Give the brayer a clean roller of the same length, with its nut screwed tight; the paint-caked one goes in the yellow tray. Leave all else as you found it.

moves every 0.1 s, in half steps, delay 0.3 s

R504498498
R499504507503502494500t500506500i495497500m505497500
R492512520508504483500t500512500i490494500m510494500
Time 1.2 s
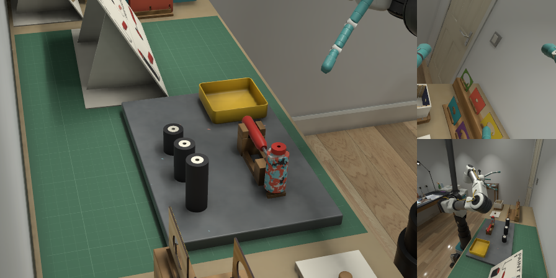C534 R552593464461520410408499539175t500404700i583548700m417548700e509602576

R484522534513506471500t500512500i490494500m510494500
R477530544517508461500t500511500i491495500m509495500
R474536550519510457500t500511500i490495500m510495500
R472538553520514453500t500511500i490495500m510495500
R472540553521516454500t500511500i491495500m509495500
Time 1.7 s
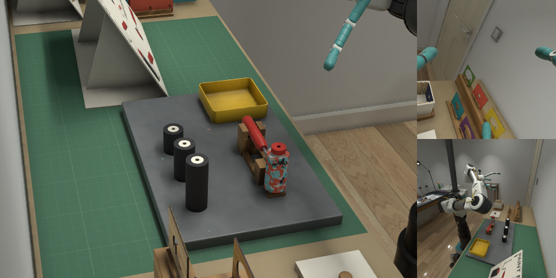C534 R551595466461526411409504541157t500415700i574542700m426542700e509603578

R475540553521518454500t500511500i491494500m509494500
R474540550523520456500t500511500i491494500m509494500
R476542549523520456500t500511500i490494500m510494500
R474544547524522457500t500511500i490495500m510495500
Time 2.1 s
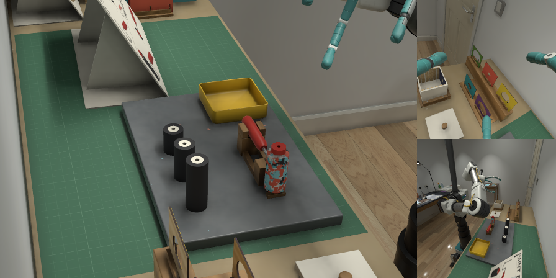C534 R546602475464543417415521548130t500429700i562536700m438536700e508607583

R476544546524524457500t500511500i490494500m510494500
R474546545524526460500t500511500i490494500m510494500e502508532
R477546542526526461500t500512500i490494500m510494500e505494544
R477548539524528463500t500512500i490494500m510494500e507492542
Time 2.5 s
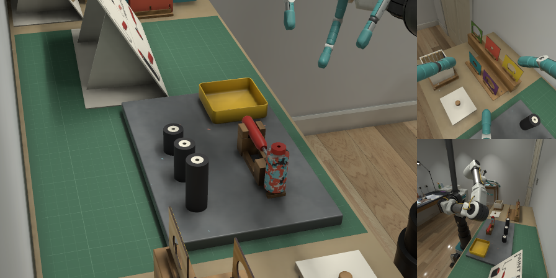C534 R542610484469560427427534559101t500444700i550529700m450529700e508610587

R478548537526528464500t500512500i490494500m510494500e508484549
R477550536526530464500t500512500i489494500m511494500e510486539
R478552535527532465500t500506500i491495500m509495500e509484531
R481554532529534467500t500504500i495497500m505497500e508482532
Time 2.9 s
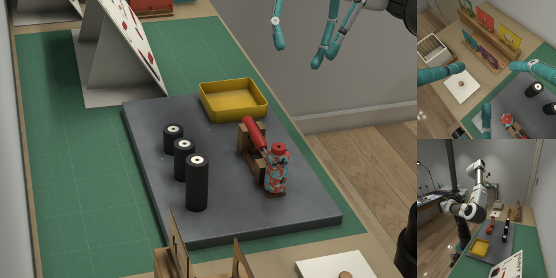C534 R538619491474575440444539573072t500459700i537521700m463521700e508610592

R482556530529534470500t500504499i496498499m504498499e508484518
R482556527530534471500t500501500i499499500m501499500e508480518
R485558524529534472500e507480515
R485562519530536474500t500499500e504484501
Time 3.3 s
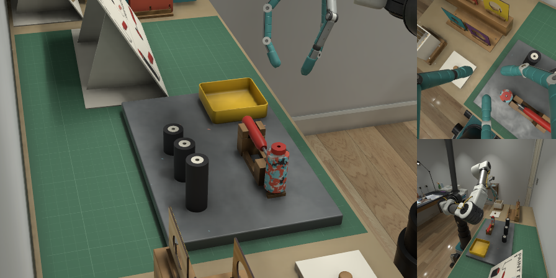C534 R535628498481587455464537586048t500470700i526515700m474515700e509607597

R486564515530536477500e500494492
R489566512532536478500e501486487
R492570509532538481500e498492479
R493566507531536482500e496498475
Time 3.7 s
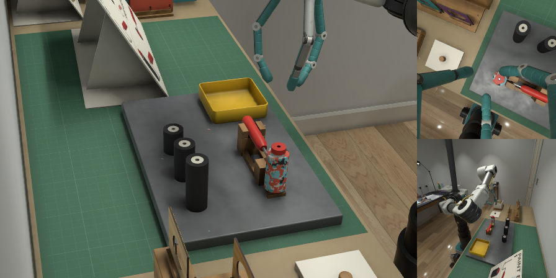C534 R532638503488595472486526595045t500471700i525514700m475514700e511603599

R494562503528532485500e496498472
R497544500521524490500e498496479
R501528499e500496489
Re501494499
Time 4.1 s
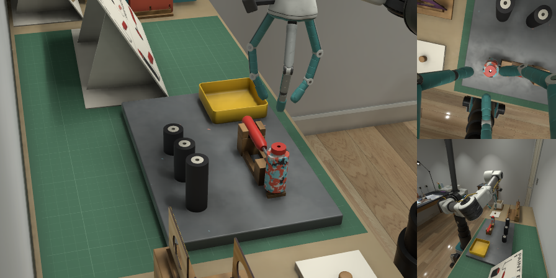C534 R531649506496599490507510599045t500471699i525514700m475514700e510602595

hold
hold
hold
hold
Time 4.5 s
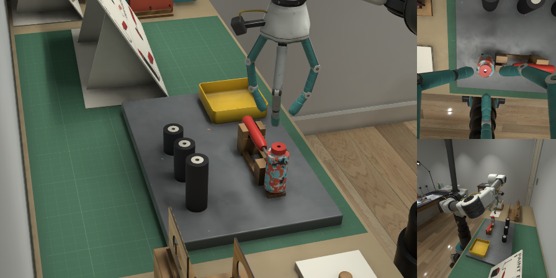C534 R530655507500600499518501598045t500471699i525514700m475514700e510601592

hold
hold
R506496497
hold
R506496497
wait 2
R507510498501506499500t500502500i497499500m503499500
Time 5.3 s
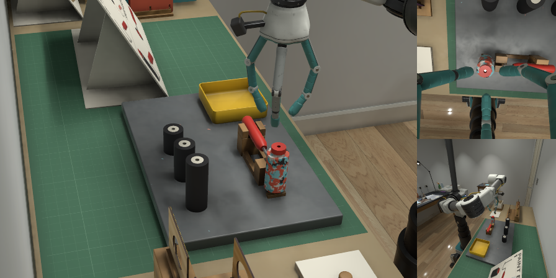C534 R531655507500600499518501598045t500471699i525514700m475514700e510600592

R510526498501510499500t500504499i493497498m507496498
R513550498503520500500t500502500i498499500m502499500
R514566500501526501500
R513574498501528501500
R511570500500528500500
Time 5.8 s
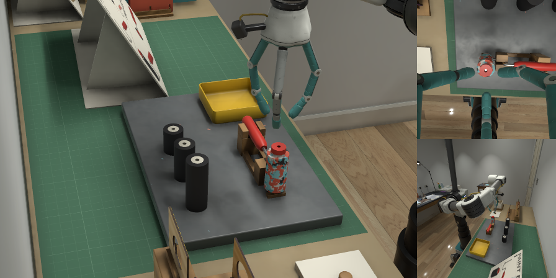C534 R531657507500600500521500598037t500474699i521512699m479512699e510601591

R507560498500524500500
R504546498500518500500
R504528498500512500500
R503514500
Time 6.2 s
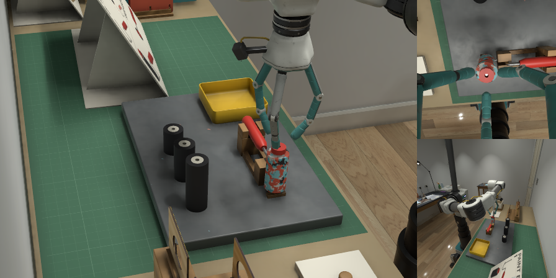C534 R533668507500600501535499594039t500474699i522513700m478513700e509605591

hold
hold
hold
R501500499t500502500i497498500m503498500
